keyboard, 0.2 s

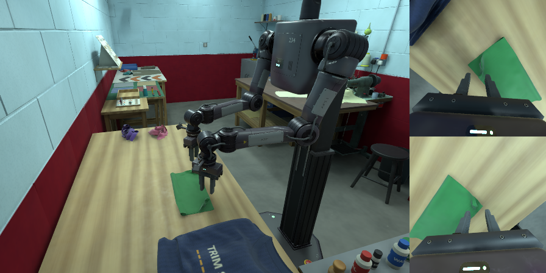R -53 570 984, 1 100 0, 49 -1 87, 33. L 9 571 733, 0 100 0, -88 0 48, 33. Base. Camera 1463, 0 42 91, 100 0 0

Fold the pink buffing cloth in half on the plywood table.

R> q1
